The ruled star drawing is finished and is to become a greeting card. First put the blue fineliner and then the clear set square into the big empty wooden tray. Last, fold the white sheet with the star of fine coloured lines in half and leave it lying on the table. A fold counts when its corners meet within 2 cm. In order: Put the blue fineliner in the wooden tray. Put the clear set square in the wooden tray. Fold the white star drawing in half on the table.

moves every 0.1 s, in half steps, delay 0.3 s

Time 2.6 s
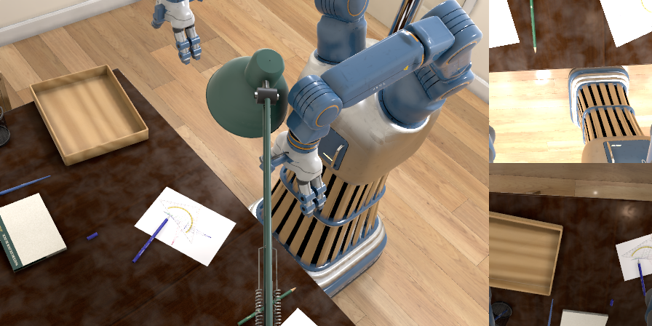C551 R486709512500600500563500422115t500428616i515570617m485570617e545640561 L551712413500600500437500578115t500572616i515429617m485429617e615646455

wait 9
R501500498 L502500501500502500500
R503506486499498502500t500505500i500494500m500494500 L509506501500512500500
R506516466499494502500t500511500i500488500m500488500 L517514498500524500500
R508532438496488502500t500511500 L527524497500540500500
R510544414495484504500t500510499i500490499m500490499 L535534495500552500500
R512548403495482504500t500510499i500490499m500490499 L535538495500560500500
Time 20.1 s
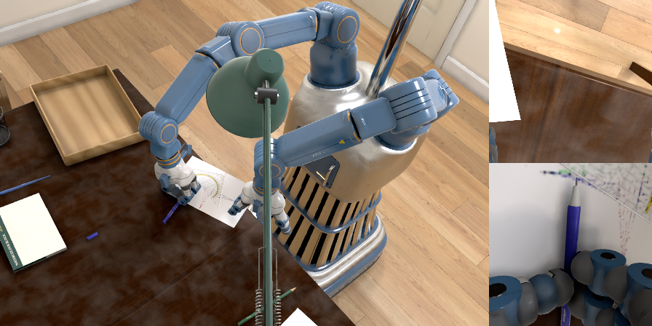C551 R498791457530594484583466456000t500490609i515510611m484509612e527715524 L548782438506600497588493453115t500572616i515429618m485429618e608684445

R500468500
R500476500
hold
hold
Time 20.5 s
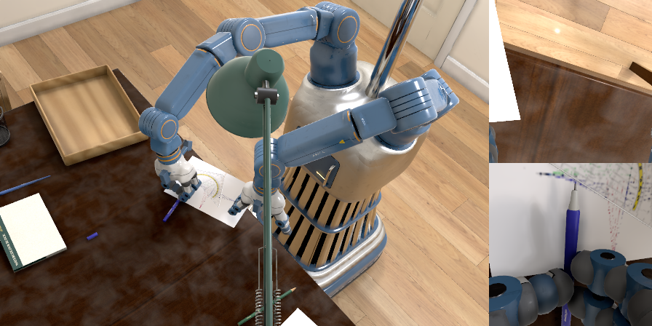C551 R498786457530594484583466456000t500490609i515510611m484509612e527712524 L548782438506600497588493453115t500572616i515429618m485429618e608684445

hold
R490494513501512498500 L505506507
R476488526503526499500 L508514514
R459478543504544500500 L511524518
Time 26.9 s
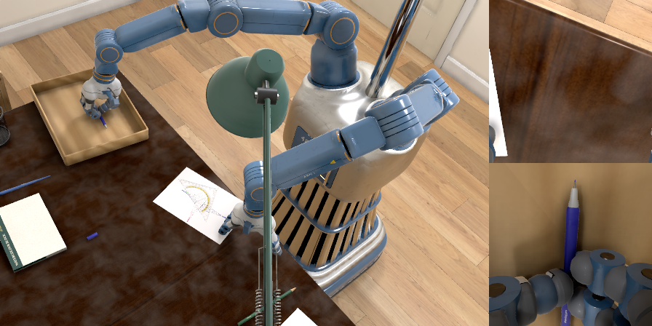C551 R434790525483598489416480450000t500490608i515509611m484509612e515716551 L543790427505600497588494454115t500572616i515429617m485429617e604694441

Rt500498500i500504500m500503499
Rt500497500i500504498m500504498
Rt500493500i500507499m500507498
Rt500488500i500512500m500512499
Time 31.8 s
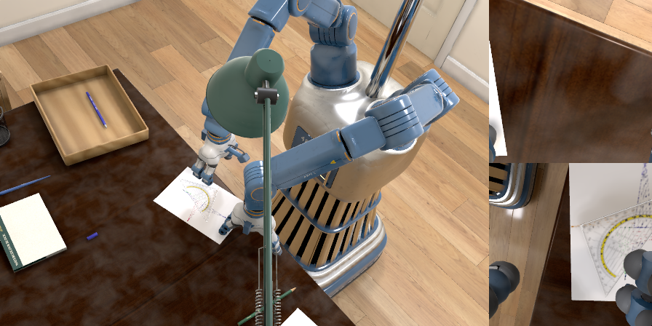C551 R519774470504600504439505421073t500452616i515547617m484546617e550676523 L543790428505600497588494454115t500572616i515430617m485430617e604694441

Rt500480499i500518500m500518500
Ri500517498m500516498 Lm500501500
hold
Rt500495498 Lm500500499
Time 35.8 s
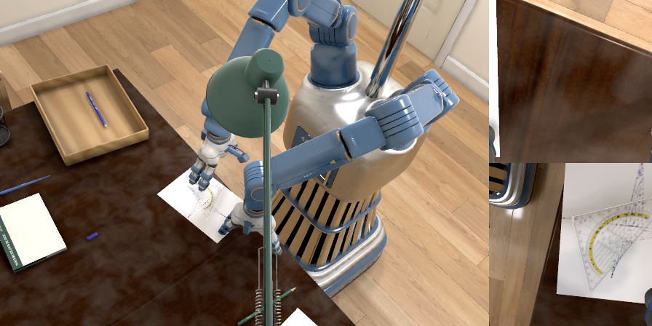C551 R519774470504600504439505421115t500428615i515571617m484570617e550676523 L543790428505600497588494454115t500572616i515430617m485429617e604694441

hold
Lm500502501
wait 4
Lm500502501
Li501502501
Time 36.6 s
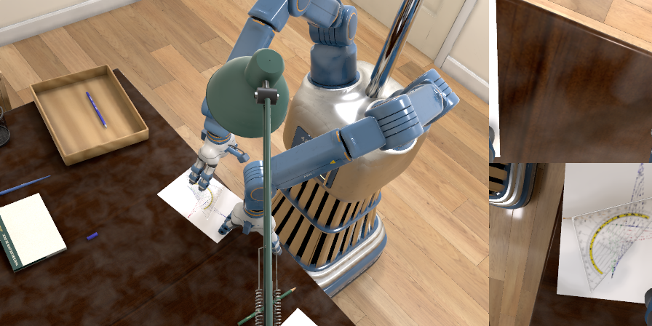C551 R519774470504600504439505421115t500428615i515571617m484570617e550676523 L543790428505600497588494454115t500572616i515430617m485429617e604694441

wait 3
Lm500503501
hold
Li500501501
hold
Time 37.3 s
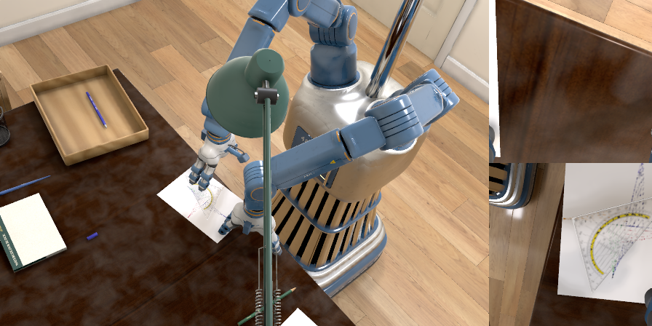C551 R519774470504600504439505421115t500428615i515571617m484570617e550676523 L543790428505600497588494454115t500572616i515430617m485429617e604694441

hold
Lm499502501
hold
Lm499501501
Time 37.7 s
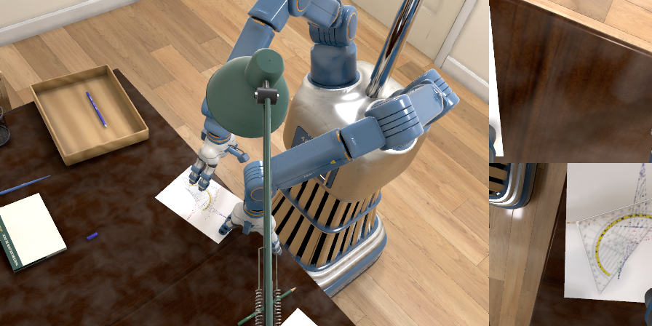C551 R519774470504600504439505421115t500428615i515571617m484570617e550676523 L543790428505600497588494454115t500572616i515430618m485430617e604694441

hold
hold
R504520505 L495492497499512497500
R508540509 L488484493499522497500
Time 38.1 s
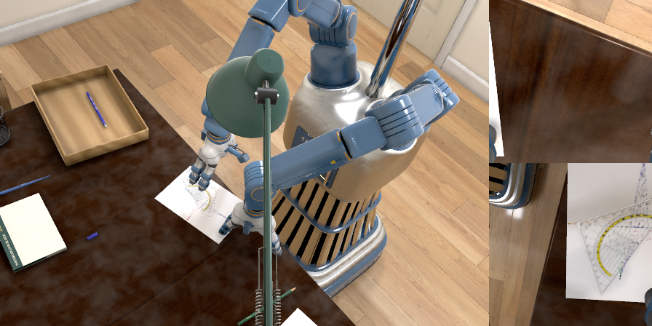C551 R519774470504600504439505421115t500428615i515571617m484570617e550676523 L543790428505600497588494454115t500572616i515430618m485430618e604694441

R509552512 L488490493499520497500i501500500m500499499
R510556510 L492502493498514499500i500499499
R506546506 L498512496500508500500
R502532504 L498514499
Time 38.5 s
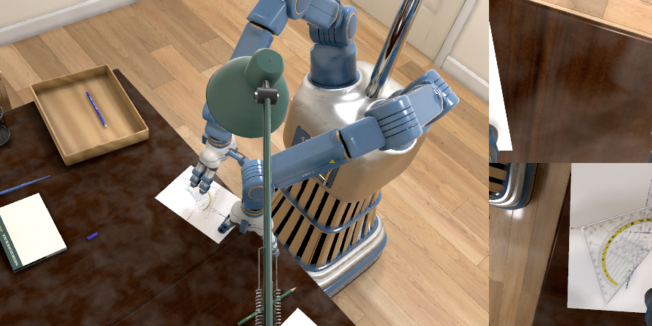C551 R520780471504600504439505421115t500428615i515571617m484570617e549678522 L541788427506600496583493445115t500572616i515430618m484431618e604694441

R505518507
R509508517 L502504501
R514502531 Lm501499500
R520502546
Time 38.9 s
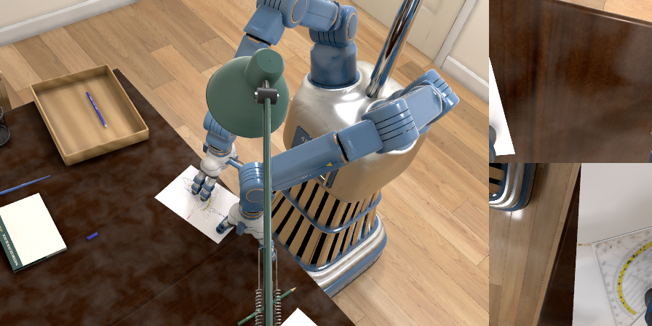C551 R521789473504600504439505421115t500428615i515571617m484570617e548682519 L540790426505600496580493441115t500572616i516430617m484430617e603696441

R523500552m501500500
R526500552i500499500
R522500542 Li499500501
R513500530i499499501m500499501
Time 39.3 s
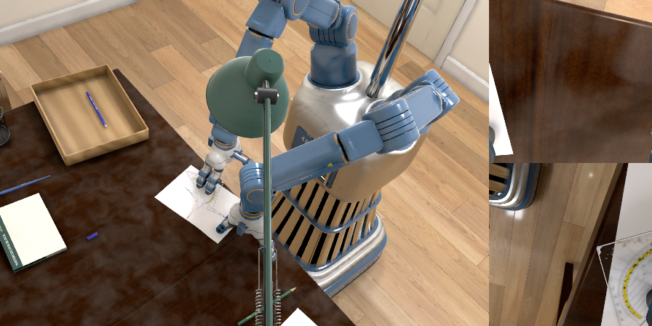C551 R524790481503600503439504421115t500428615i515571617m484571617e548678522 L541790426505600496580494441115t500572616i515429617m484429617e603696441

R505500515i499499501m500499501 Li499501501m501501500
R501502505
Rm500498501
hold
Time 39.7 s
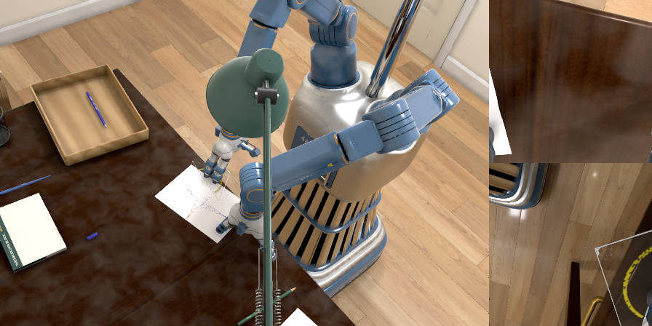C551 R528790489503600503439505421115t500428615i515571617m485572617e550673526 L541790426505600496580494441115t500572616i515428617m485428617e603696441

R500500500i500498500 Li500502500m500501501
R500498500500500500500t500506501i500493500m500493500
R500494500496500502500t500513501i500488500m500488500
R499494497491502508500i500489499
R499498495481502517500t500510499i500490499m500490499
R500502493474500522500t500509499i500489499m500490499 Li501501500
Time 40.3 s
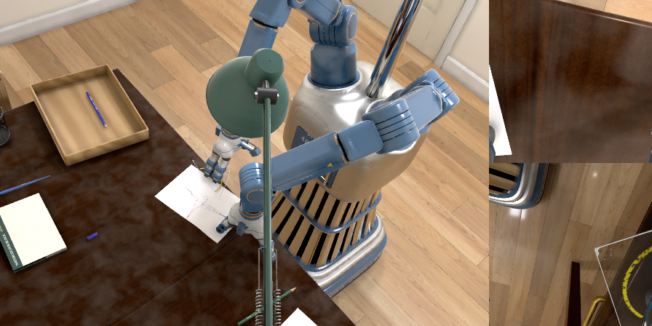C551 R529790489503600503439504421115t500429616i515569618m485570618e550673527 L540790426505600497580494441115t500572616i515429617m485429617e603696441

R500502493470500524500t500510499i500488500m500489500
R500504493468500523500t500511500i500487500m500488500
R500504493471500523500t500512500i500487500m500488500 Lm499501500
R498504492471500523500t500512500i500488500m500488500 Li500499500
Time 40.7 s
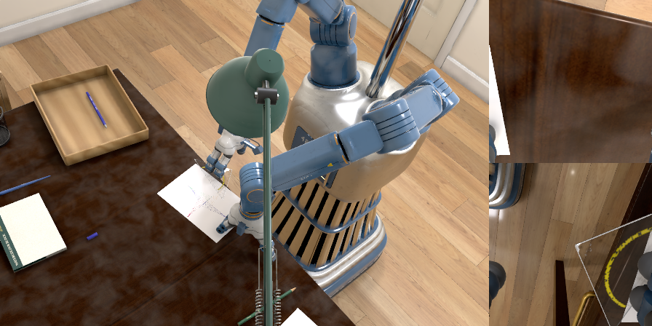C551 R528790488490599487439483423088t500444616i515554617m485555617e556668527 L541790426505600496580494441115t500572616i515430617m485429618e603696441

R498504492471500523500t500512500i500488500m500488500e522512469
R499504495471500523500t500512500i500488500m500488500
R497504494473500524500t500512500i500488500m500488500
R498504492473500524500t500512500i500488500m500488500
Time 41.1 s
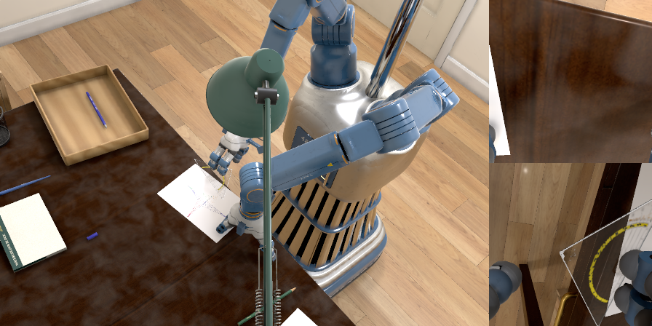C551 R528791486473590465444456430063t500456616i515541617m485542618e562669521 L541790426505600496580494441115t500572616i515430617m485429617e603696441

R499506490471500523500t500513500i500488500m500487500
R498506492471500523500t500512500i500488500m500487500 Lm499501501
R497504494471500523500t500504499i500497499m500497499
R498504492470500524500t500509496i500492497m500492497 Li500500501
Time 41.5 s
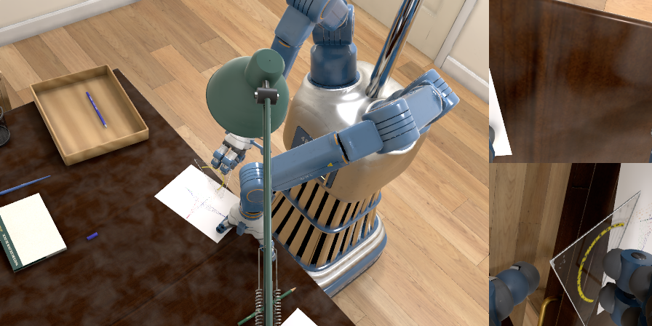C551 R528792485460577449453436440041t500468616i515530618m485531618e563674515 L541790426505600496580494441115t500572616i515430617m485429617e603696441

R499506490468500523500t500503499i500498499m500497499
R498506492468500523500t500506497i500495498m500494498e489584459
R498504492470500524500t500509496i500492497m500492497 Lm499502500
R500502493474500522500t500498501i500502501m500501501
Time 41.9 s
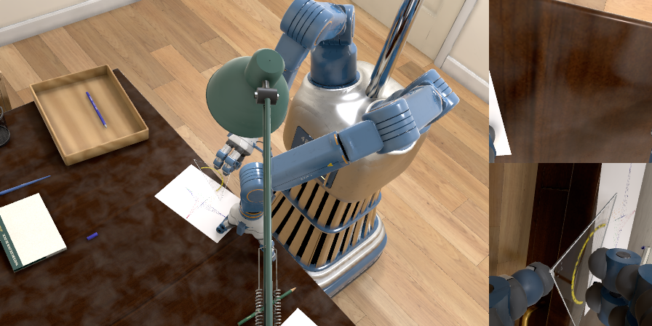C551 R527793484449556435465417456022t500477615i515521617m485522617e561687505 L541790426505600496580494441115t500572616i515429617m485429617e603696441

R500502496479500516500t500501500i500499500m500499500
R499502497488500509500t500496503i500503502m500502502 Li500501500
R501500498495500504500t500500501i500500501m500499500
Rt500504498i500496498m500496498 Li500500499
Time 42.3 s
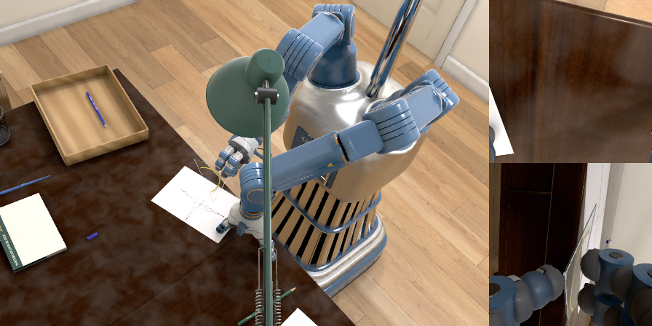C551 R527794482441531425481405476009t500484613i515516615m485516615e559704498 L541790426505600497580494441115t500572616i515429618m485429617e603696441

R500500500t500498501i500502501m500501501 Li500501499
Ri500501501
Rt500501502i500498502m500498502
Ri500497501 Li500501500
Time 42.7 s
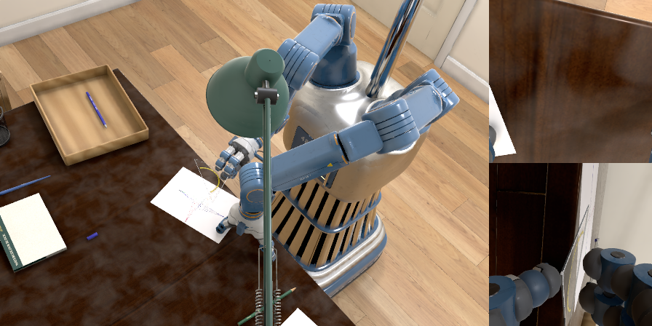C551 R527794482440524424485403481013t500482614i515517616m485517616e558709497 L540790426505600497580494441115t500572616i515428617m484430617e603696441

Ri500495500m500495500 Li500501501m500500501
Rt500505500i500493502m500493502 Li500500501
Rt500505500i500493502m500493502
Rt500505500i500492501m500493501
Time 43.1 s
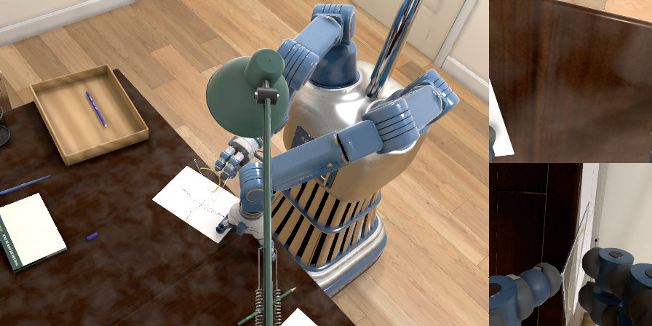C551 R527794482440524424485403481012t500482616i515517618m485516618e558709497 L541790426505600496580494441115t500572616i515429616m484430617e603696441

Rt500505500m500493498
Ri500496499m500496499
Rt500503497i500497498m500497498
Rt500506495i500494496m500495497 Li500501501
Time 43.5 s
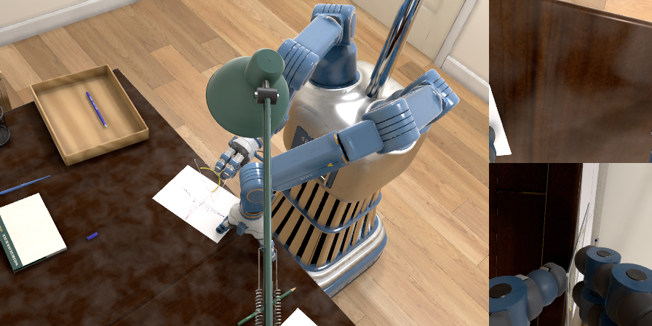C551 R527794482440524424485403481001t500487616i515511621m485511621e558709497 L541790426505600496580494441115t500572616i515429617m484429618e603696441

Rt500507494i500492495m500493496
Ri500493496 Lm500501500
Ri500493497m500493497 Li500501500
Rt500506496 Lm500502500
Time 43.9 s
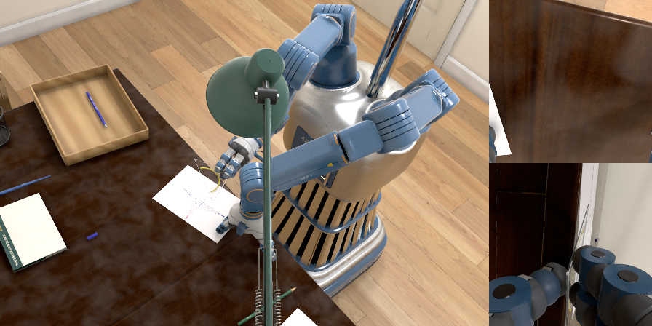C551 R527794482440524424485403481000t500488616i515510620m485510620e558709497 L541790426505600496580494441115t500572616i515429617m484429618e603696441

hold
hold
Lm501501501
hold
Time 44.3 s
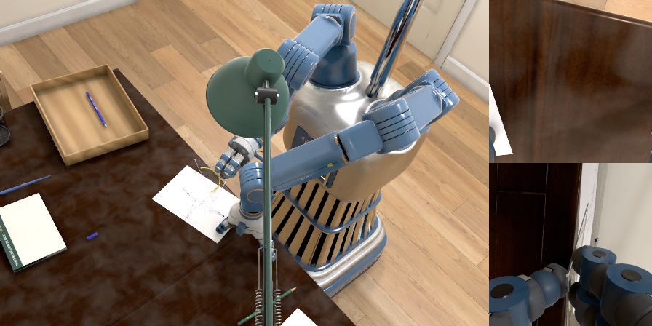C551 R527794482440524424485403482000t500488615i515509620m485509620e558709497 L540790426505600497580494441115t500572616i515430618m484429617e603696441

hold
hold
hold
hold
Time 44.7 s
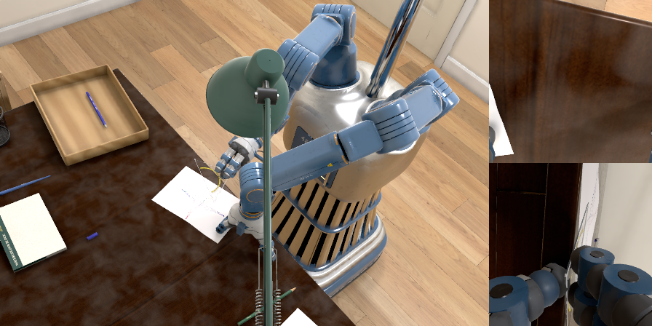C551 R527794482440524424485403481000t500488615i515509620m485508620e558709497 L540790426505600496580494441115t500572616i515429617m485429617e603696441

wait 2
R500490500t500508496m500495498
R498476499
R496458500
R488446505
R467442513
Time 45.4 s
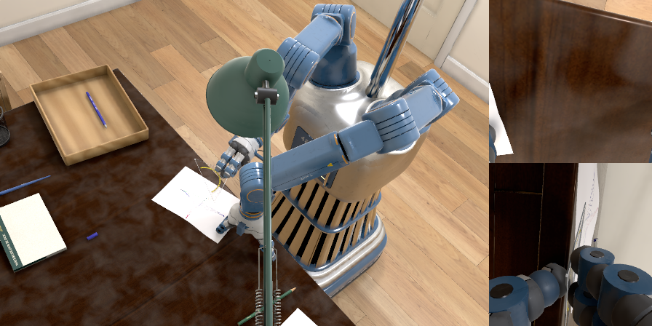C551 R527793482440524424485403481000t500488615i515509620m485508620e558708497 L540790426505600496580494441115t500572616i515429617m485430618e603696441

R446446522 Lm501501500
R429452528e478454538
R420456530e474460541
R414460534e470462545 L502504501498504499500
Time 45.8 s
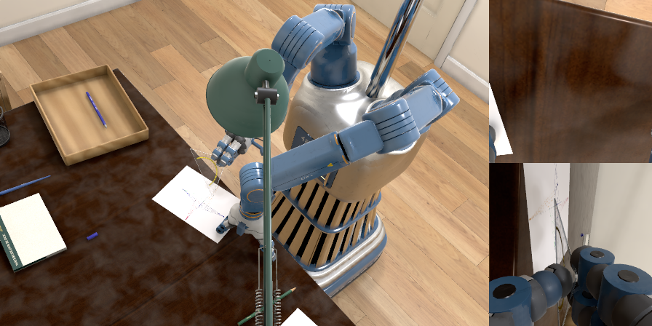C551 R520780484440524424485403481000t500490615i515509620m485508620e557693504 L541790426505600496580494441115t500572616i515429617m485430618e603696441

R409464538502504497500e473466547 L501504503498508499500
R404476539504508493500e475472543 L500502504499512497500
R403488541507510492500t500505496i500492496e473482540 L501502505499518497500
R402494543509512492500e474490533 L500504504499522497500
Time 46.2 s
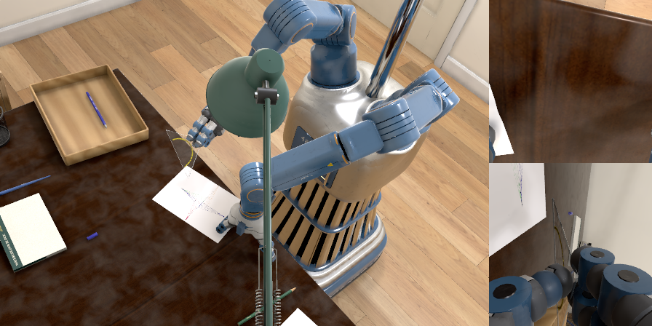C551 R504772491440525424484403481000t500490615i515509620m485508620e552686511 L540790426504600496579494439115t500572616i515429617m485430617e603696441

R400496542510514490500e476494530 L499504506499524497500
R401500540509516489500e474498529 L499504506499524497500
R402500543509516489500e472504528 L500504504498522499500
R402498543510514490500e472508525 L501504505498522499500
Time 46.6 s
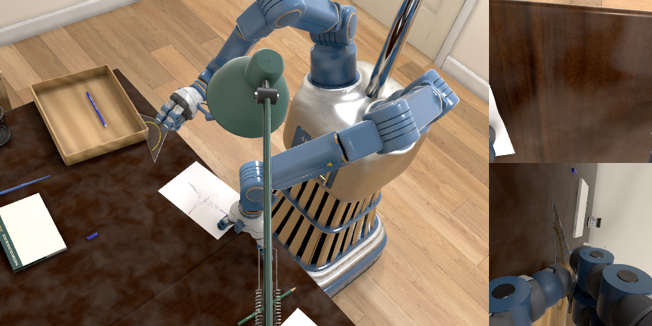C551 R482769500436533431477406477000t500490614i515509620m485508620e546682520 L540790426504600495570494429115t500572616i515429617m485430617e603696441

R402498543510514490500e472512525 L500502507499522497500i501502501
R400500542509514489500e469518526 L500502504499516497500
R400500542509514489500e465522528 L501504503498510499500
R403498541510514490500e464524530
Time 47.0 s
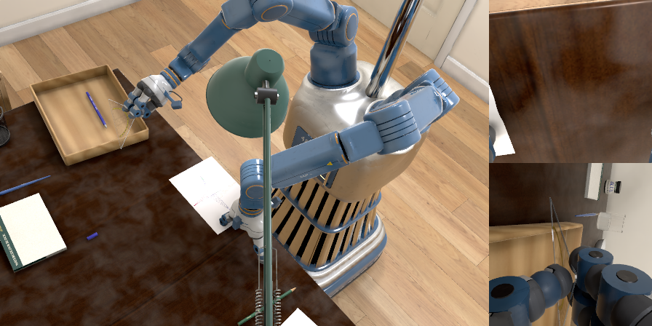C551 R459769509432543441466410474000t500490614i515508620m485508620e540683527 L540790427503600494557494418115t500572616i515429617m485430617e604696440

R406500539510514490500e462532529 L503504502499502497500
R417510533508512491500e464540526 Lm501500501
R433522524507510492500e466546520
R456538509e471550511
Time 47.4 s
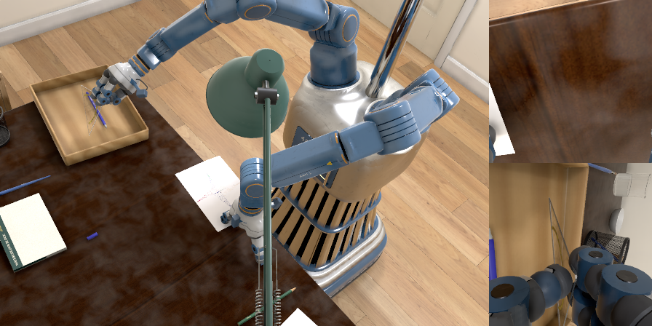C551 R437769518430553452456415471000t500490614i515508620m485508620e532688533 L539790428503600494552494415115t500572616i515430617m485430617e604696440

R473552498501502498500e476554502 L502504501
R487556495e484550496
R494548494 Lm501499499
R499532497 Lm500501499
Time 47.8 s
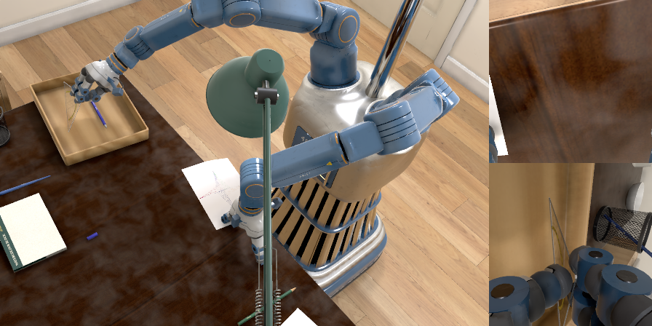C551 R424776523430558458450419470000t500490614i515508620m485508620e525698538 L540790428503600495552494415115t500572616i515430617m485429618e604696440

R501518498 Li500501500m500500499
Lm500498498
R500504500 Lm500497497
Lm500497497
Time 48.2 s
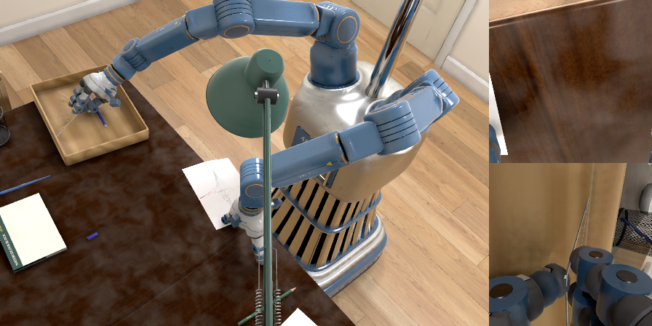C551 R422785522430558458450419471000t500488615i515509620m485508620e522707537 L539790428503600495552494415115t500572616i516430618m485430618e604696440

Lm500497496
Li500500501
Rt500506497i500495497m500496498 Li500499500m500499496
Rt500502499i500498499m500499499 L502502501498498499500m500500497
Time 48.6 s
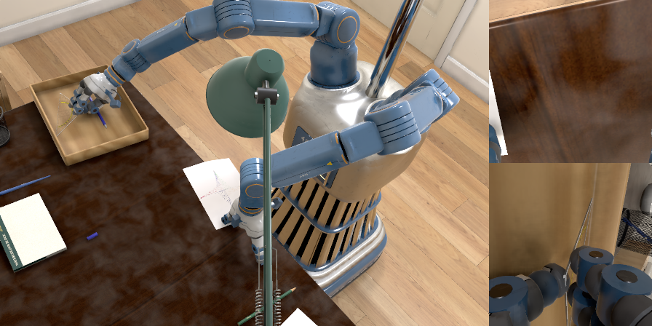C551 R422785522430558458450418471000t500488615i515509620m485508620e522707537 L540790428503600495552494415115t500572616i515430617m485429618e604696440

Rt500499500i500500499m500501500 L503502502498494499500m500501501
Ri500503499m500501498 L505502503498490499500
Rt500498500i500501497m500503498 L505502503498488499500m500501503
R509498505t500498499i500504498m500505497 L505502503500490500500
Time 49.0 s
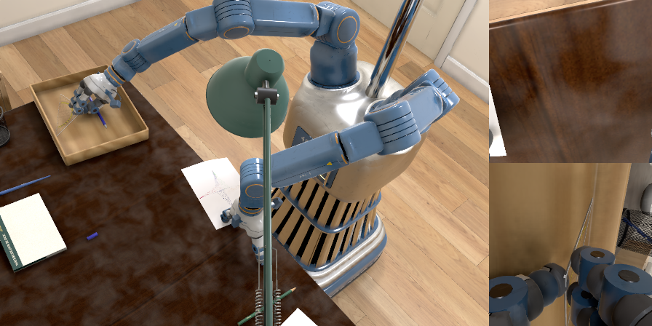C551 R422785522430558458450419471000t500487616i515510620m485508620e522707537 L540790428504600495553493416115t500572616i515429617m485429615e604696440

R519492511t500494500i500507499m500511498 L505502503500492500500
R530484515t500487500i500514500m500514500 L503502502498494499500i499501501
R541472517t500485499i500515500m500514501
R553456505t500487500m500513501 Lm500502501
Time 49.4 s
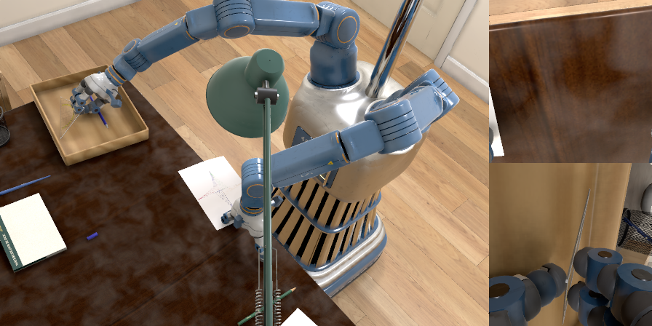C551 R424785523430558458450419470003t500486615i515512618m485509617e522706537 L541790428504600495559494419115t500572616i516429617m485428617e604696440

R560444488t500494500e543430481 Li499502501
R570450475499498502500t500498501e549434475
R582468466498494503500e550444473 Lm500502501
R593486463496492502500e548458468 Li499502500
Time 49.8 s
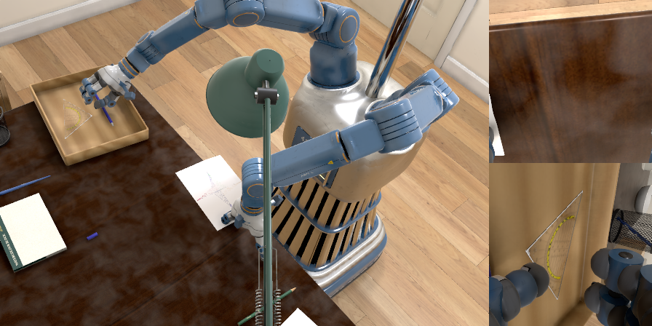C551 R435776524430558458450419471031t500471615i515526618m485524617e529692535 L541790428504600495560494420115t500572616i516429618m485429617e604695440

R598500462495492504500e546470464 Lm500502501
R599506460497490505500e544480463 Li498502500m500502501
R599506460497490505500e546484464
R596506461495490504500e542488467
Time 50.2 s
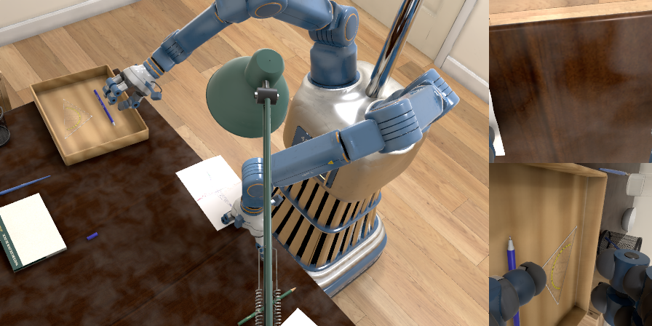C551 R453771517431556454453417470034t500471616i515527618m485527617e537683530 L541790428504600495560494420115t500572616i516429617m485429617e604695440

R591506462495492504500e540492467 Lm500503501
R594506461495492504500e543496465
R598508462494490506500
R597516468494490506500 Li500501501
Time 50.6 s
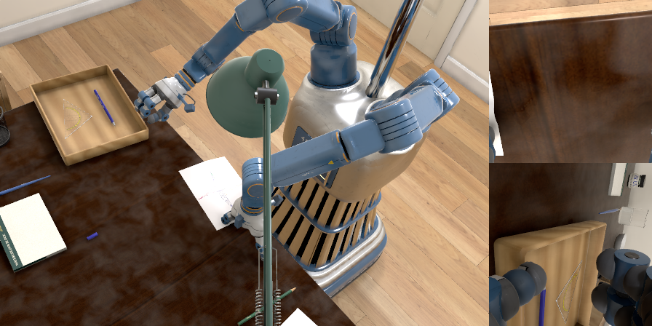C551 R477773508432551447459414470034t500471616i515527618m485527617e550679520 L541790428504600495560494420115t500572616i514430617m485429617e604695440

R594526478496488507500
R586542491496488507500
R576560504494488506500e486582453
R554568506495490504500e482594455 Lm500502501
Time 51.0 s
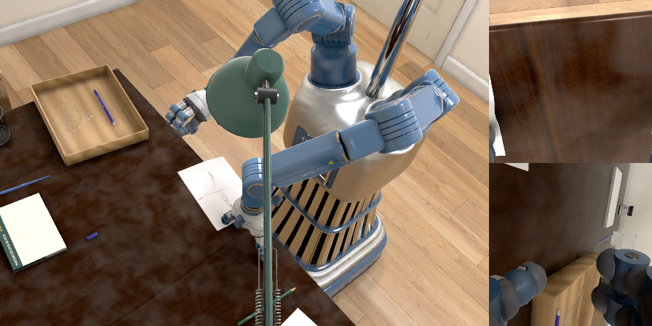C551 R496776501434546441465411470034t500471616i515527618m485527617e556680514 L541790428504600495560494420115t500572616i515430617m485429617e604695440

R536568498496494502500e481586468
R532552481
R532530468
R539512456 Li501500500
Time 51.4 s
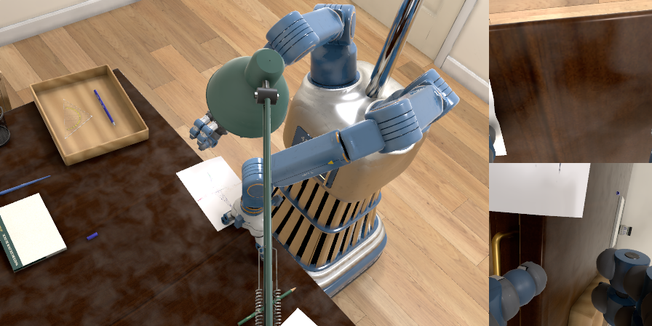C551 R511791501437541434471409471034t500471616i515527618m485527617e554699503 L541790428504600495560494420115t500572616i515430618m485430617e604695440

R541504452
R533500459
R524500470
R513498485
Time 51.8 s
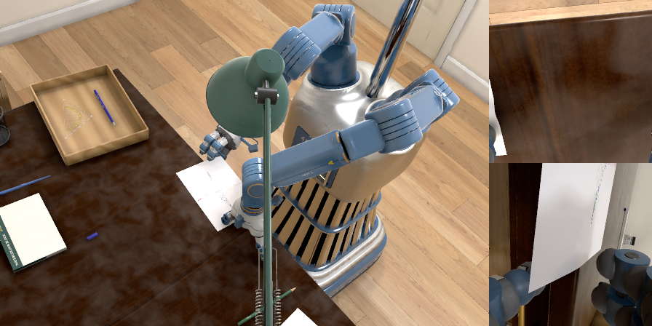C551 R518795494437541434471409471034t500471616i515527618m485527617e558702500 L541790428504600495560494420115t500572616i515430618m485430617e604695440

R505498496
hold
R500500500
hold
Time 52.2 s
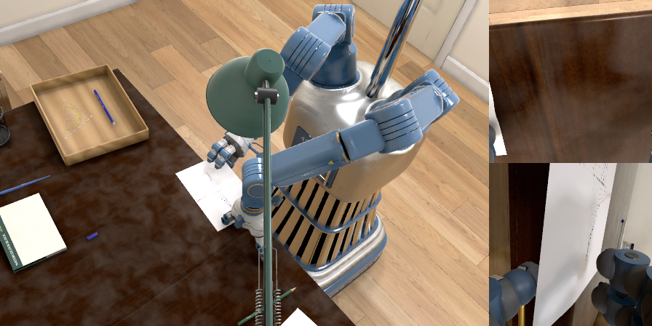C551 R523795488437541434471409471034t500471616i515527618m485527617e563700498 L541790428504600495560494420115t500572616i515430617m485430617e604695440

R498492499503500502500
R498480496504500505500e519480499 Lm499501501
R497466494508500507500e528464504
R496456491511500509500e533450510
R493456484514498515500e543456506 L498502499
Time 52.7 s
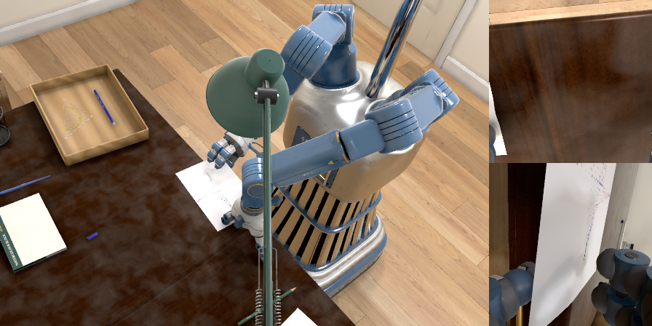C551 R523793488436541435473409469034t500471616i515527618m485527617e565698498 L541790428504600495560494420115t500572616i515430617m485430617e604695440

R489462480519496523500 L496504495498498499500
R484472472523492532500 L492504491498496499500m500501500
R482482467525490540500 L487502486499496497500i499500500
R481486464529488542500 L484504484499496497500m499502500
